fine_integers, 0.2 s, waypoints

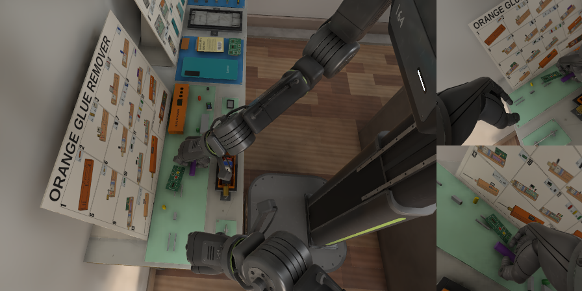R 439 18 3, 0 0 -100, 100 -9 0, 11, tips 14 23 91, 14 56 92, 5 36 62, -8 34 55, -18 33 50. L 382 221 128, 1 -21 -98, -100 0 -1, 9, tips 12 -24 105, 13 -55 105, 6 -36 62, -8 -34 55, -18 -32 50. Base. Camera 369 298 687, 1 -45 -89, -100 -6 2
43861,1778,346,-23137,-21227,-4,1057,1407,2303,9095,1443,5620,9178,519,3621,6192,-825,3372,5548,-1825,3294,5040,38249,22063,12771,21110,-21165,2278,919,1238,-2367,10459,1283,-5498,10526,566,-3593,6175,-829,-3386,5539,-1794,-3229,4995,0,0,0

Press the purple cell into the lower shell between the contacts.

43856,1753,348,-23138,-21225,-3,323,1407,2793,9095,1444,5131,9178,591,3632,6218,-828,3371,5555,-1790,3253,4996,38245,22050,12776,21114,-21170,2267,951,1231,-2329,10485,1235,-5434,10547,561,-3616,6134,-834,-3393,5539,-1750,-3227,4969,3,5,1
